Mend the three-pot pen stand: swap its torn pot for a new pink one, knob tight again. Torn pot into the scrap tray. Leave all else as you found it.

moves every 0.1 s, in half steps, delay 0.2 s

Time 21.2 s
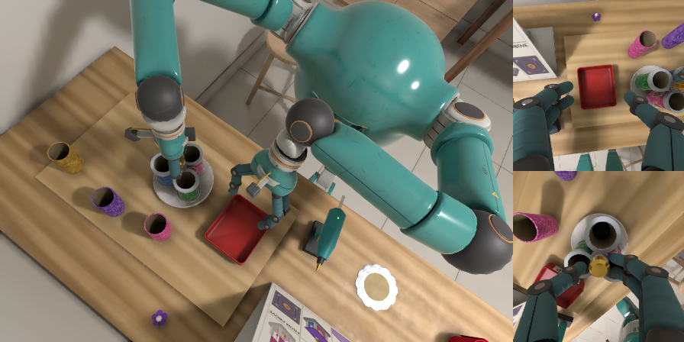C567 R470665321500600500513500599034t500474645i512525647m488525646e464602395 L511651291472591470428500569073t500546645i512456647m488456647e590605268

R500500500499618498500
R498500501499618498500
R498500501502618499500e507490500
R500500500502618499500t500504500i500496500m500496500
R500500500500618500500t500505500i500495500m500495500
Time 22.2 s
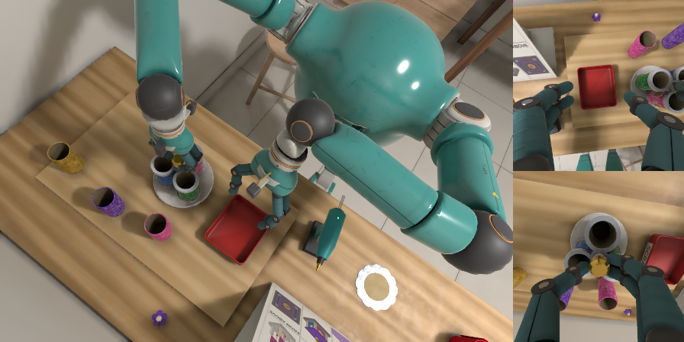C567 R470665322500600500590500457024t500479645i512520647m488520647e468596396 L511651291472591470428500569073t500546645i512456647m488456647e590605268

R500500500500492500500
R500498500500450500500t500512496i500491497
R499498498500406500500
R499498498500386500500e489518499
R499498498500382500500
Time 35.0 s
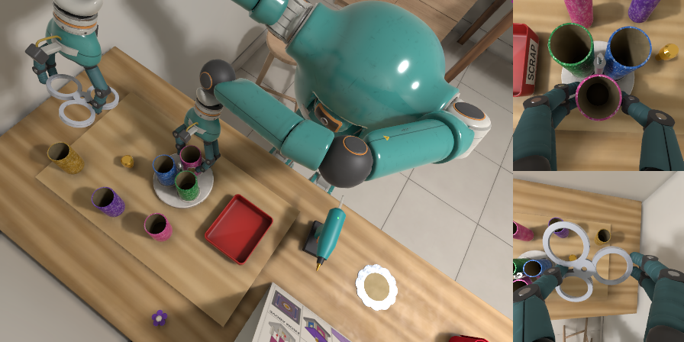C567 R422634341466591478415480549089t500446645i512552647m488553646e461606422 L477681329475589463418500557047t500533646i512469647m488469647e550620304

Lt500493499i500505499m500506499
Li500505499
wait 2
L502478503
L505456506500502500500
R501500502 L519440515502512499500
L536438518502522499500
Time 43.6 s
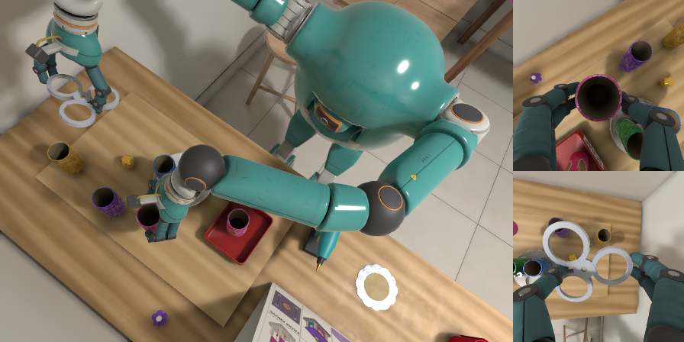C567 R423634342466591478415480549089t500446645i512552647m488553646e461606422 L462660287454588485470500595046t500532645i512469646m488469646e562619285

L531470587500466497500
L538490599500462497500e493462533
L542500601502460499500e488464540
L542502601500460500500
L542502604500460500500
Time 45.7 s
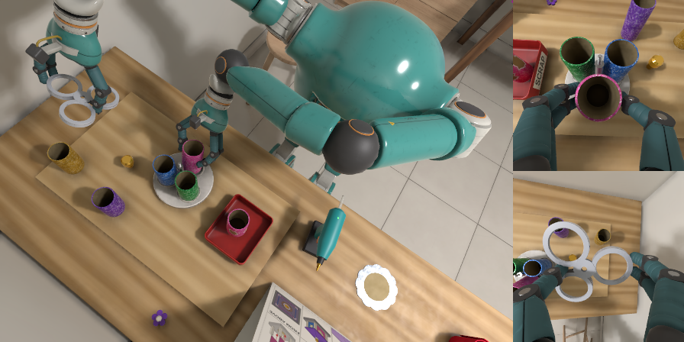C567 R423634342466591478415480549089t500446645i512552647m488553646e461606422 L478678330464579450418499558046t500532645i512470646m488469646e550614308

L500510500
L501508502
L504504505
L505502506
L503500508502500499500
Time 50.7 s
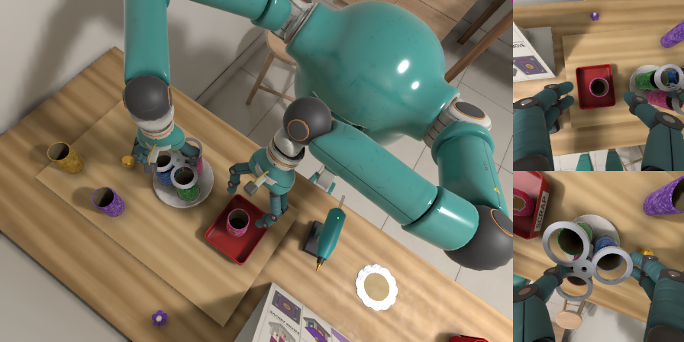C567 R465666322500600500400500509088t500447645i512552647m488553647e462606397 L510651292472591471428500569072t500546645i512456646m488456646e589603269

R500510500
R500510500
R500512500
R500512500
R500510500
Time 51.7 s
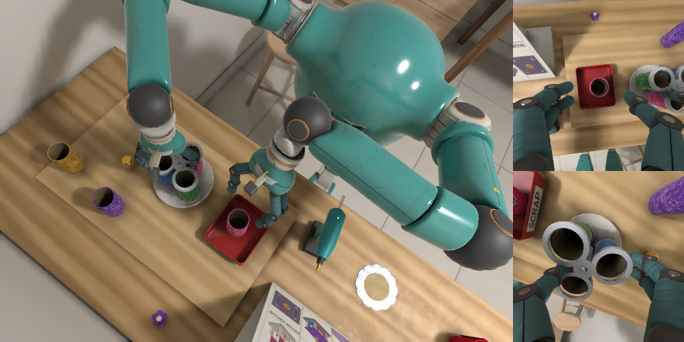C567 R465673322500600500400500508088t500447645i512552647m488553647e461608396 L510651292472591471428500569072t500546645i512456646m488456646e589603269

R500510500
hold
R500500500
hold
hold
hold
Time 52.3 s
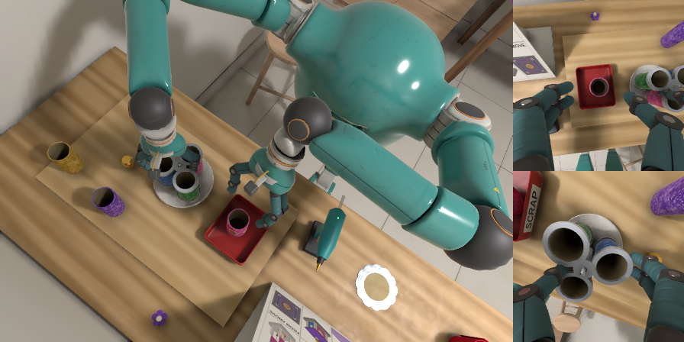C567 R465674322500600500400500508090t500446645i512553646m488554647e461609396 L510651292472591471428500569072t500546645i512456646m488456646e589603269

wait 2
Rm500492500
Rt500505500i500497500m500496500
Rt500499500i500501500m500501500
Rt500498500i500502500m500502500
Rt500497500i500503500m500503500
Rt500496500i500504500m500504500
Rt500492500i500507500m500506500
Rt500492500
Rt500493500
Rt500498500
Rt500501500
hold
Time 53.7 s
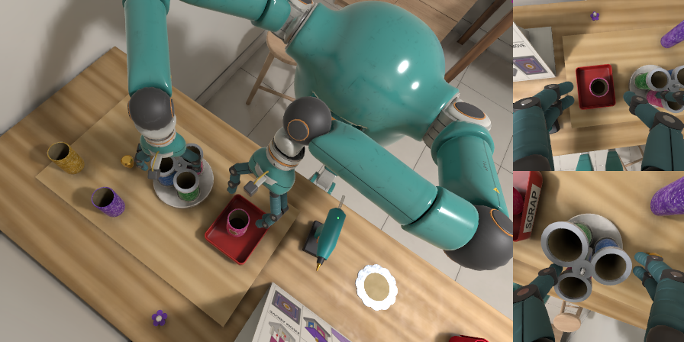C567 R465674322500600500400500508107t500436645i512560647m488560647e461609396 L510651292472591471428500569072t500546645i512456646m488456646e589603269

hold
R500484500500498500500
R498460501500496500500t500501500i500499500m500499500
R484446505500486500500t500510500i500491500m500491500
R460446513500472500500t500512500i500488500m500488500
R433464521500464500500t500511500i500488500m500488500
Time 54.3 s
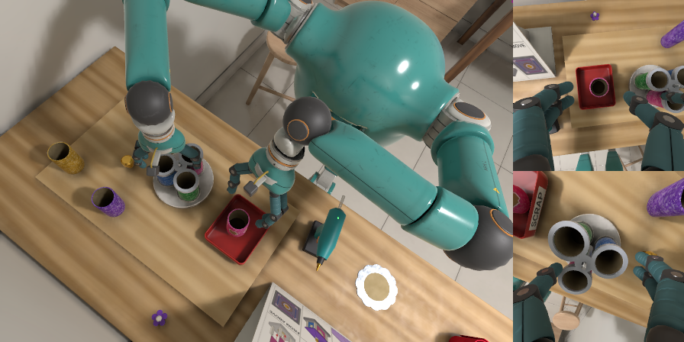C567 R462665323500600500400500500096t500443645i512556647m488556647e462607397 L510651292472591471428500569072t500546645i512456646m488456646e589603269

R409486529500462500500t500507500i500488500m500488500
R398506531501460502500t500504500i500488500m500488500
R402520530501458502500t500504500i500488500m500488500e489524511
R424546523498468501500t500506500i500488500m500488500
R457578513498486501500t500509500i500494500m500494500
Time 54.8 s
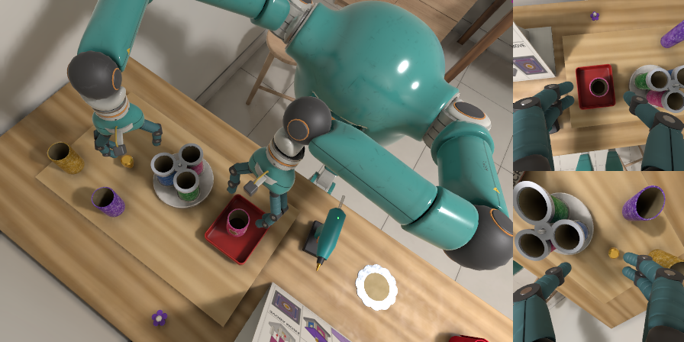C567 R438665331501600500406501465069t500453645i512538647m488538647e460609402 L510651292472591471428500569072t500546645i512456646m488456646e589603269

R482584503t500509500i500495500m500495500
R496568501t500512500i500496500m500496500
R500542500t500501500i500498500m500497500
R500516500t500504499i500494499m500494499
R500504500t500501500i500499500m500499500
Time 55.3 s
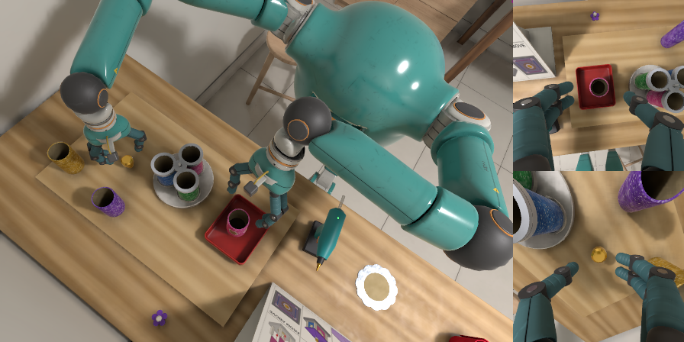C567 R434682332500600500408500461050t500465645i512532647m488531647e458615402 L510651292472591471428500569072t500546645i512456646m488456646e589603269

Rt500505500i500497500m500498500
Ri500501500m500501500
R502512499t500502500i500498500m500499500
R503530498t500505499i500495499m500494499
R502540499t500501500i500499500m500499500
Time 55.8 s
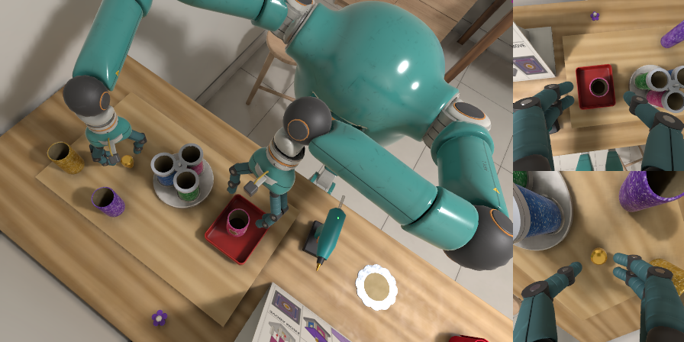C567 R434683332500600500408500462044t500468645i512529646m488529646e458615402 L510651292472591471428500569072t500546645i512456646m488456646e589603269

R502538499t500504500i500498500m500497500e495518496
R502526499t500502501i500500501m500501501
R500512500t500503500i500498500m500498500
Rt500499500i500501500m500501500
Rt500501500i500499500m500499500
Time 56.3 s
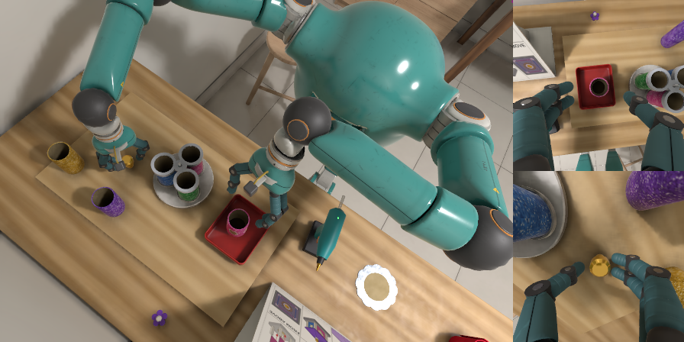C567 R435691332500600500408500461038t500472645i512526647m488526647e457618401 L510651292472591471428500569072t500546645i512456646m488456646e589603269

Rt500504500i500495500m500495500
Ri500495500m500495500
Rt500505500i500495500m500495500
Rt500504500i500495500m500495500
Rt500504500
Rt500501500i500499500m500499500
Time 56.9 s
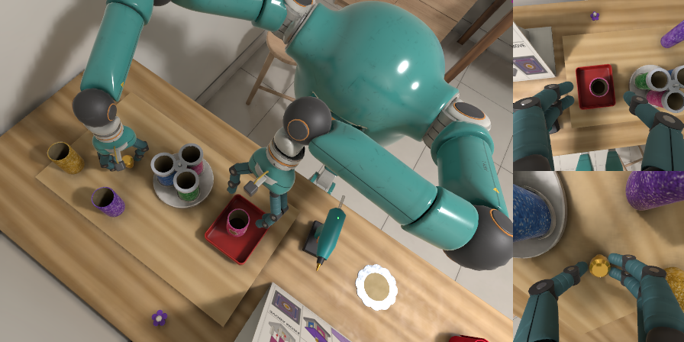C567 R435691332500600500408500461027t500477645i512521646m488521647e457618401 L510651292472591471428500569072t500546645i512456646m488456646e589603269

Rt500504499i500497499m500497499
Rt500508497i500494498m500494498
Rt500509497i500493498m500493498
Rt500509497i500493498m500493498
Rm500493498
hold
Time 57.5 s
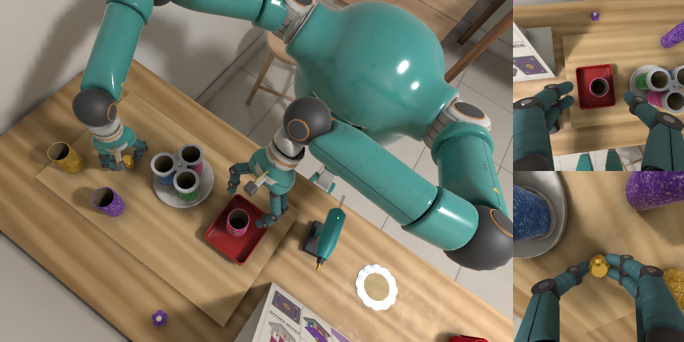C567 R435691332500600500408500461021t500480645i512518646m488518646e457618401 L510651292472591471428500569072t500546645i512456646m488456646e589603269

hold
R500472500500492500500
R500442500500482500500
R500414500500474500500
R501400502501470502500
R506392501501468502500
R515396496500466500500e510476493
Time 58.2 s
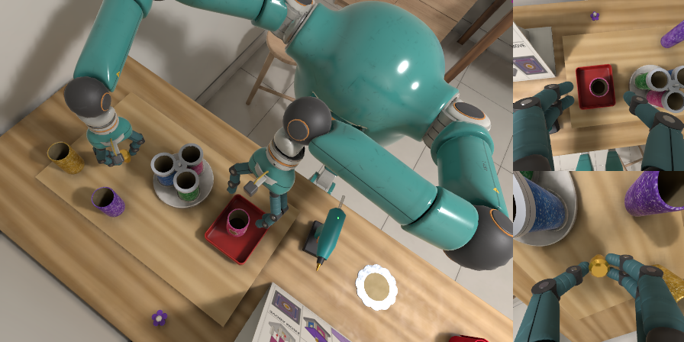C567 R435677332500600500414500448021t500480645i512518646m488518646e458613402 L510651292472591471428500569072t500546645i512456646m488456646e589603269

R544416489500462500500e508480491
R574442481503460500500e511480491
R595470475503462500500e510484487
R602492472500466500500
R602502472500468500500
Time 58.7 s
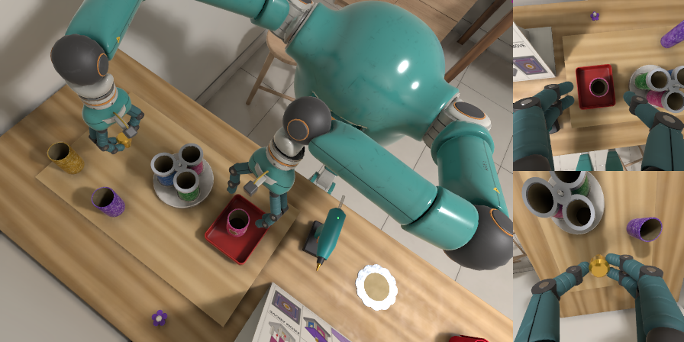C567 R446655329500600500437500422021t500480645i512518646m488518646e461607400 L510651292472591471428500569072t500546645i512456646m488456646e589603269

R595506475500472500500
R566520485500480497500
R536532490500490497500
R510526497
hold
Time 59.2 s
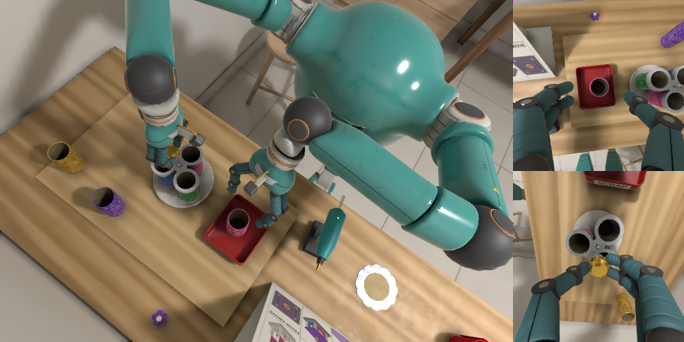C567 R470658322500600500459500409021t500480645i512518646m488518646e463605396 L510651292472591471428500569072t500546645i512456646m488456646e589603269

R500500500
hold
hold
R499504498
R499508498
R499510498
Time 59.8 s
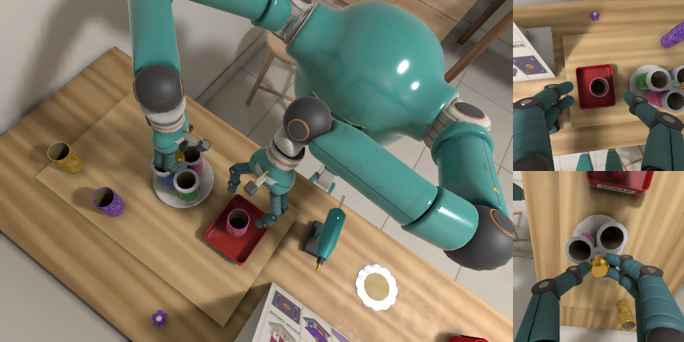C567 R470660322500600500459500409021t500480645i512518646m488518646e463605396 L510651292472591471428500569072t500546645i512456646m488456646e589603269

R500510500
R500510500e494510499
R500512500
R500512500
R500512500
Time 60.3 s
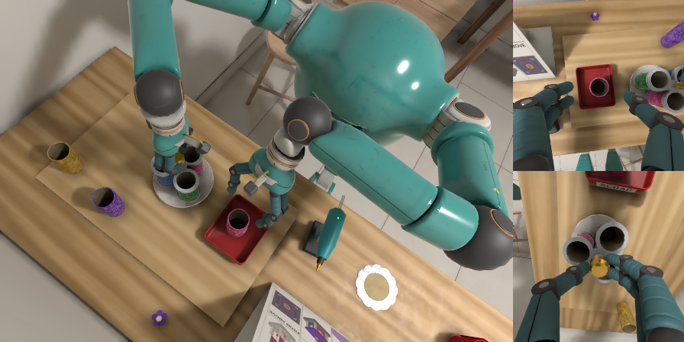C567 R470663322500600500459500409021t500480645i512518646m488518646e462607395 L510651292472591471428500569072t500546645i512456646m488456646e589603269

R500510500
R500510500
R500506500
R500498500
hold
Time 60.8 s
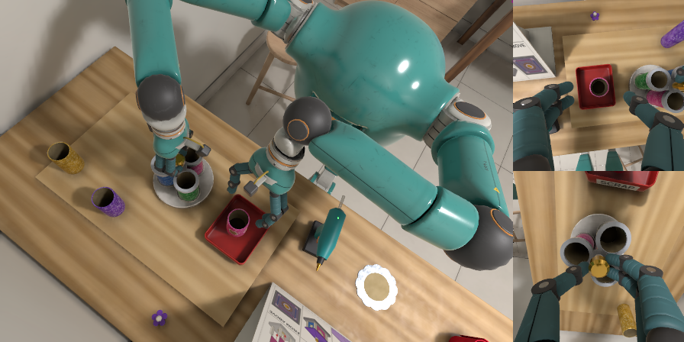C567 R470665322500600500459500409021t500480645i512518646m488518646e462608396 L510651292472591471428500569072t500546645i512456646m488456646e589603269

hold
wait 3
R502500499500548500500t500510497i500493498m500492497
R502500499500598500500t500513496i500491497m500490497
R500500497500614500500e504492499
R500500497500616500500
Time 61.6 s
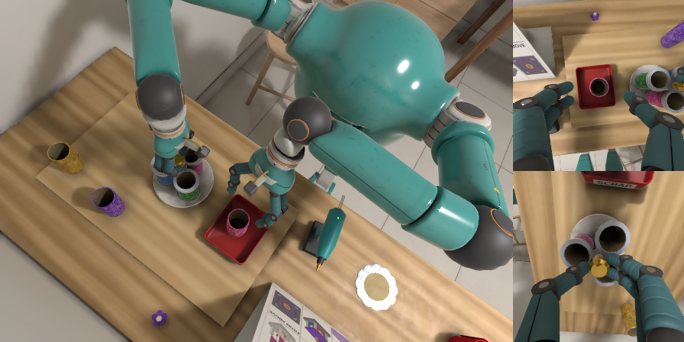C567 R470665322500600500438500422021t500480645i512518646m488518646e462606396 L510651292472591471428500569072t500546645i512456646m488456646e589603269

R500500497499618498500
R500500497499618498500e503492500
R500500497502616499500t500511496i500492498m500491497
R499500498502616499500t500510496i500493498
R499500498500618500500m500492497e506492501
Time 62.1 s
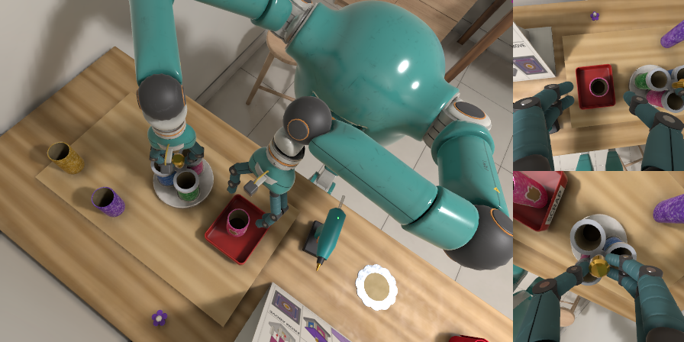C567 R470665322500600500402500520021t500480645i512518646m488518646e464604395 L510651292472591470428500569072t500546645i512456646m488456646e589603269

R499500498500618500500t500509497
R499500498499616498500i500493498
R499500498499616498500e504490502
R500500500500618500500
R500500500502618499500
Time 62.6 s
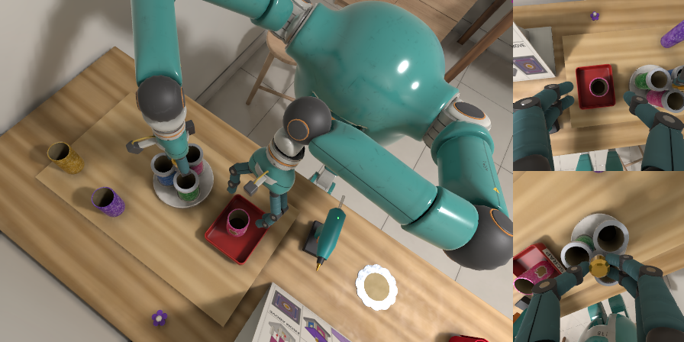C567 R470665321500600500474500597021t500480645i512518646m488518646e465601396 L510651292472591471428500569072t500546645i512456646m488456646e589603269

R500500500500616500500e507490500
R500500500500616500500
R500500500499618498500
R500500500499618498500e509486498
R500500500499618498500
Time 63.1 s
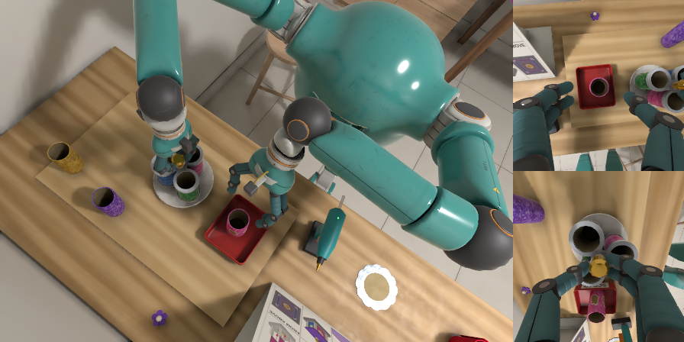C567 R470665321500600500575500567021t500480645i512518646m488518646e468597395 L510651292472591471428500569072t500546645i512456646m488456646e589603269

R500500500502616499500
R500500500502616499500e508492497
R500500500500618500500t500507497i500495498m500494498e500500500
R500500500499618498500t500503499i500498499m500498499e498500501
R502500499499608498500t500499500i500501500m500501500e500500500
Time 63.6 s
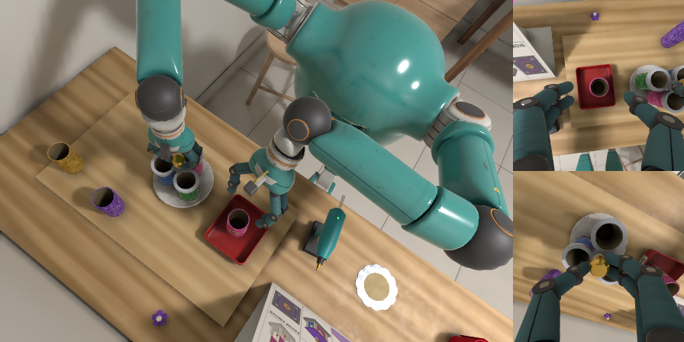C567 R470665322500600500588500453021t500480645i512518646m488518646e470594395 L510651292472591471428500569072t500546645i512456646m488456646e589603269

R500500500500568500500t500498500i500502500m500502500
R500500500500516500500t500497500i500504500m500504500
R500500500500454500500t500496500i500505500m500505500
R500502500500406500500m500504500e487516500
R500502500501386502500i500503500
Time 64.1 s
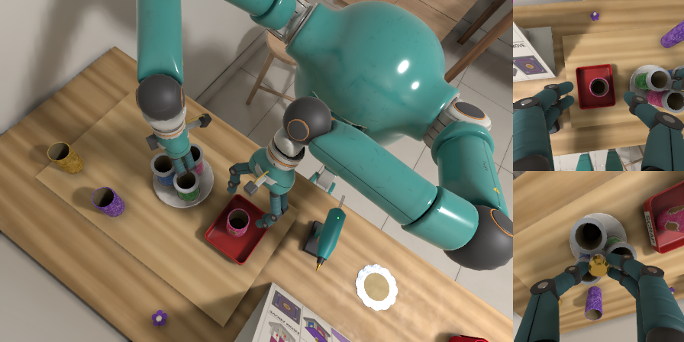C567 R470665322500600500559500419027t500476645i512520646m488521646e470594395 L510651292472591471428500569072t500546645i512456646m488456646e589603269

R499500498500382500500i500502500m500502500
R499500498500382500500e488518501
R500500500498382501500
R500500500498382501500
R500500500501382502500e492514499
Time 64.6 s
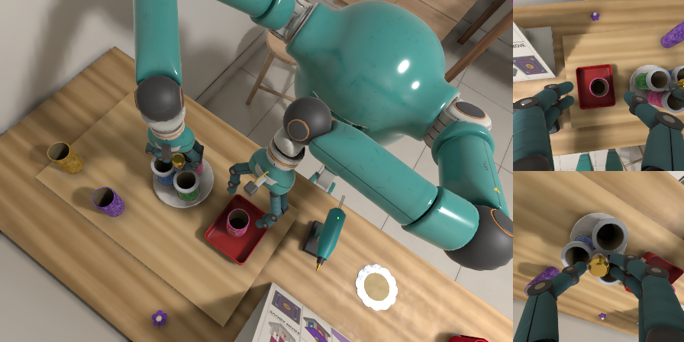C567 R470665321500600500599500513034t500474645i512524646m488525646e466599396 L510651292472591471428500569072t500546645i512456646m488456646e589603269

R502500499501382502500
R502500499498382501500
R500500500498380501500e491514502
R500500500500382500500
R500500500500382500500
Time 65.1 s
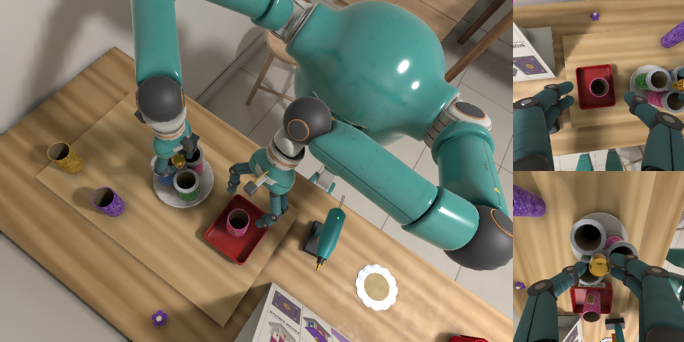C567 R470665321500600500531500595034t500474645i512525646m488525646e464602396 L510651292472591471428500569072t500546645i512456646m488456646e589603269

R502500499498382501500e494512499
R501500502500382503500
R501500502501382502500
R500500500500382500500e494510499
R500500500500380500500
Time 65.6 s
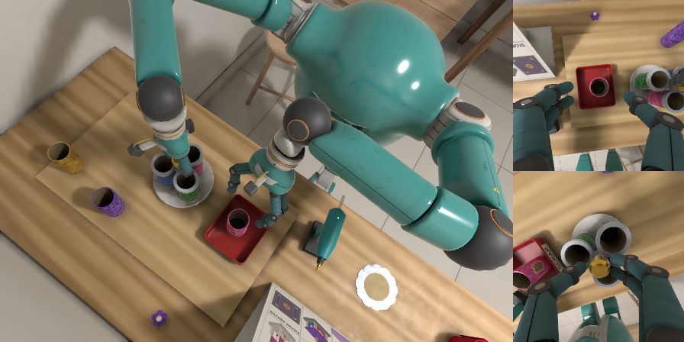C567 R470665321500600500428500570034t500474645i512525646m488525646e463604395 L510651292472591471428500569072t500546645i512456646m488456646e589603269

R500500500498380501500e493514500
R501500502498382501500t500504500i500497500m500497500
R500500503501382502500t500505500i500496500m500496500
R500500500501390502500m500496500e496510498
R500500500500430500500t500504500i500496500m500496500
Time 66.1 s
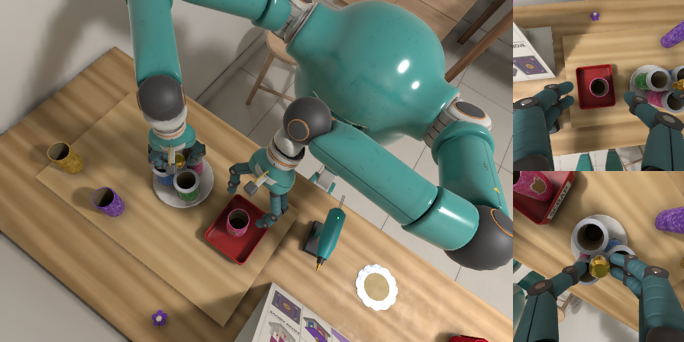C567 R470665322500600500410500455029t500477645i512523646m488523646e462607396 L510651292472591471428500569072t500546645i512456646m488456646e589603269

Rt500501500i500500501m500499500
Rt500506498i500497499m500497499
R500500500500500500500t500511496i500493498m500493498
Rt500515494i500490496m500490496
R499500498500508500500t500513495i500491497m500490497
R499500498500550500500t500514495i500490497m500489497
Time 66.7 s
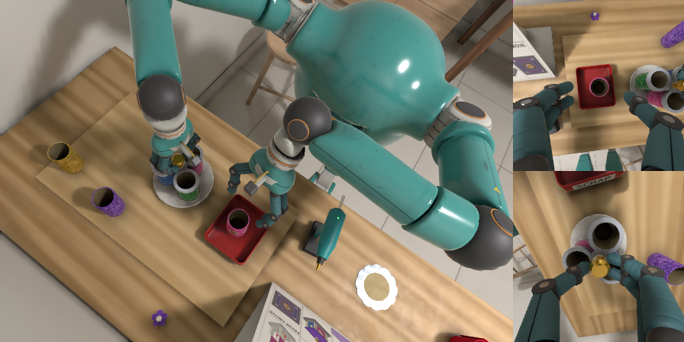C567 R471665322500600500428500430022t500480645i512519646m488520646e461608396 L510651292472591471428500569072t500546645i512456646m488456646e589603269

R499500498500594500500m500490497
R500500497500616500500i500491498e504492499
R499500498499618498500
R499500498499618498500
R499500498502618499500e504492499
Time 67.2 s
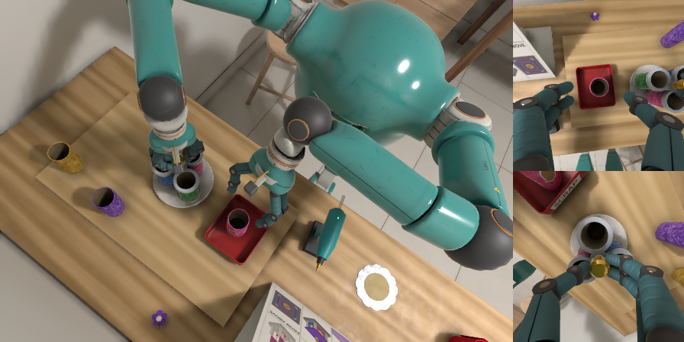C567 R470665321500600500400500504021t500481645i512518646m488519646e462606396 L510651292472591471428500569072t500546645i512456646m488456646e589603269

R499500498502618499500
R499500498500620500500e503494500
R499500498500620500500
R499500498499618498500
R499500498499618498500t500512495i500492497m500491497e506490501
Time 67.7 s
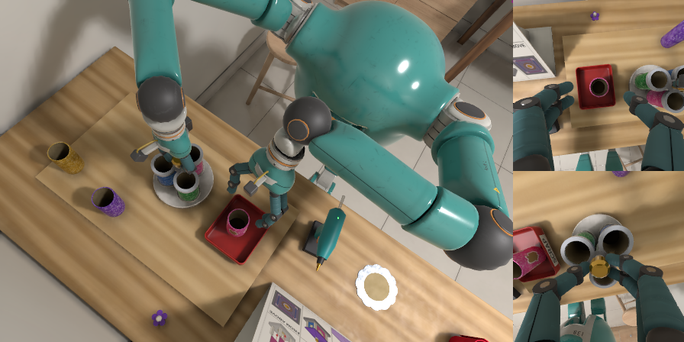C567 R470665321500600500450500587021t500481645i512518646m488519646e464604395 L510651292472591471428500569072t500546645i512456646m488456646e589603269

R499500498499618498500t500512496
R499500498500618497500t500511496
R500500500502618499500t500512496m500490497e506490501
R500500500500618500500
R500500500500618500500
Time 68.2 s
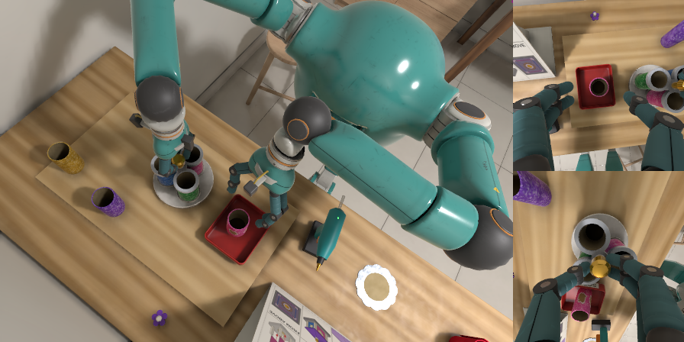C567 R470665321500600500556500583021t500481645i512519646m488520646e465601395 L510651292472591471428500569072t500546645i512456646m488456646e589603269

R500500500499618498500e506490501
R500500500499620498500
R500500500500620500500
R502500499500618500500t500508497i500493498m500493498e510486497
R502500499500618500500t500503499i500498499m500497499
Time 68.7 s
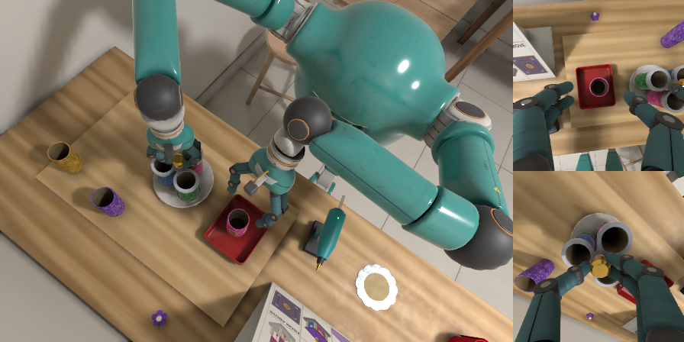C567 R470665322500600500597500474021t500481645i512519646m488520646e468597396 L510651292472591471428500569072t500546645i512456646m488456646e589603269

R499500498499610498500t500499500i500501500m500501500
R499500498499570498500t500498500i500502500m500502500e504494499
R499500498500516500500t500497500i500504500m500504500
R499502498500454500500t500497500i500504500m500504500
R499500498501406502500m500502500
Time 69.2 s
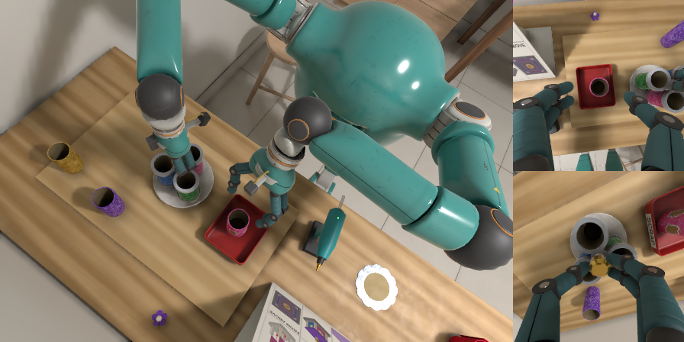C567 R470665322500600500554500416025t500479645i512520646m488521646e469594396 L510651292472591471428500569072t500546645i512456646m488456646e589603269

R500500500501386502500t500498500m500501500e487518500
R500500500500382500500t500498500i500501500m500501500
R499500498500382500500t500498500i500501500
R500500497498382501500
R500500497498380501500t500499500e490516500
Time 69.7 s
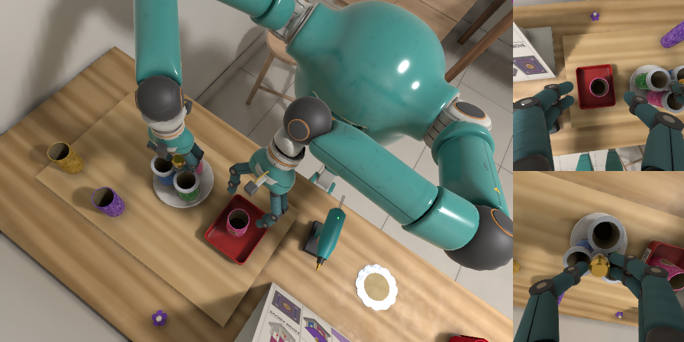C567 R469665322500600500600500491032t500475645i512524646m488524646e467598395 L510651292472591471428500569072t500546645i512456646m488456646e589603269

R502500499500380500500
R500500500501382502500
R502500499500382503500m500501500e492514499
R503500498498382501500
R502502499500382500500
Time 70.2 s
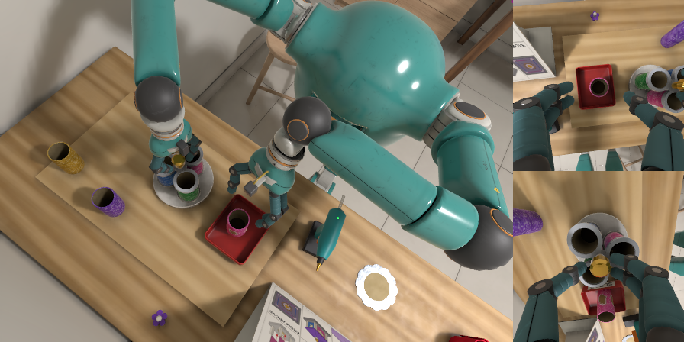C567 R470665321500600500552500586034t500474645i512525646m488524646e465601395 L510651292472591471428500569072t500546645i512456646m488456646e589603269

R501500502500382500500e494512499
R501500502500380500500
R501500502500380503500
R503498500498382501500e493512500
R501500502500382500500
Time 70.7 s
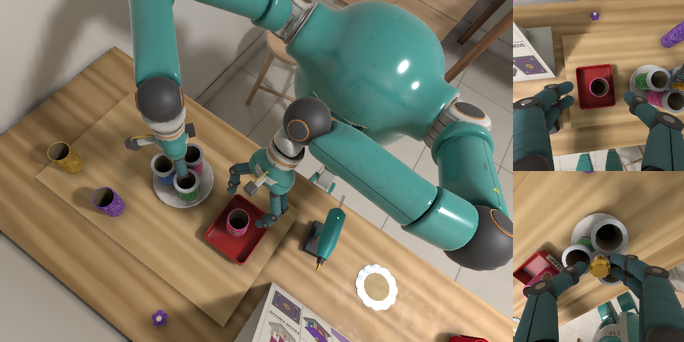C567 R470665321500600500445500583034t500474645i512525646m488525646e464604395 L510651292472591471428500569072t500546645i512456646m488456646e589603269

R498502501500382500500
R500500500498382501500e496510501
R501500502498382501500t500504500i500497500m500497500
R500500503501380502500t500505500i500496500m500496500e494512499
R498498501501388502500t500505500
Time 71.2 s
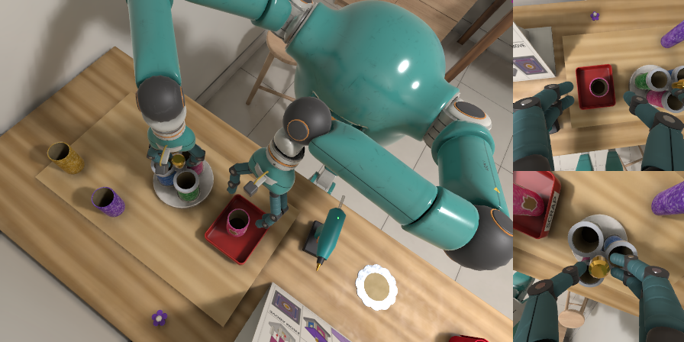C567 R470665321500600500401500487034t500474645i512525646m488525646e462607396 L510651292472591471428500569072t500546645i512456646m488456646e589603269

R500502500500432500500t500504500i500496500m500496500
R500502500500476500500t500501500i500496500m500496500
Rt500502499i500499500m500499500
Rt500508497i500497499m500496499
Rt500514495i500493497m500493497
